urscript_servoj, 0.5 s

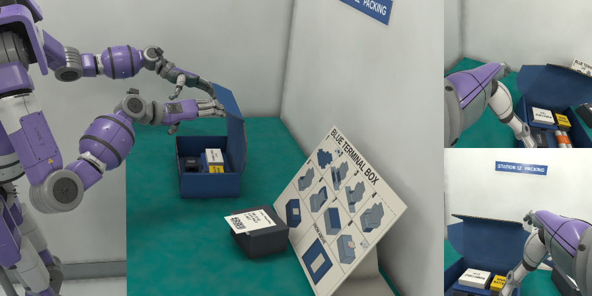R joints 22 28 -32 125 -14 -56 74, 497 -84 1063, 60 39 -70, 80 -30 52, 96, tips 15 -35 107, 21 128 108, 4 128 109, -12 129 106. L joints 43 37 -19 70 89 -52 11, 581 220 1012, 6 -82 -57, -100 -7 0, 96, tips 15 35 107, 22 -129 108, 4 -129 109, -12 -129 106. Torso joints 529. Base. Camera 97 -1344 1646, 32 84 -45, 94 -33 6
servoj([0.3913, 0.4833, -0.5585, 2.1752, -0.2428, -0.9704, 1.2847]) # right
rq_move(0) # right
set_thumb([0.015, -0.035, 0.107]) # right
set_index([0.021, 0.128, 0.108]) # right
set_middle([0.004, 0.128, 0.109]) # right
set_ring([-0.012, 0.129, 0.106]) # right
servoj([0.7444, 0.6432, -0.3240, 1.2277, 1.5560, -0.9034, 0.1886]) # left
rq_move(0) # left
set_thumb([0.015, 0.035, 0.107]) # left
set_index([0.022, -0.129, 0.108]) # left
set_middle([0.004, -0.129, 0.109]) # left
set_ring([-0.012, -0.129, 0.106]) # left
set_torso([0.529])
set_base([0.000, 0.000, 0.0000])

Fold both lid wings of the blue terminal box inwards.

servoj([0.3322, 0.6482, -0.3986, 2.1558, 0.1306, -0.8748, 1.3871]) # right
set_thumb([0.015, -0.035, 0.108]) # right
set_index([0.021, 0.128, 0.109]) # right
set_middle([0.004, 0.129, 0.109]) # right
set_ring([-0.013, 0.129, 0.106]) # right
servoj([0.7802, 0.6104, -0.3375, 1.1663, 1.5490, -0.9045, 0.1623]) # left
set_base([0.000, 0.000, -0.0001])
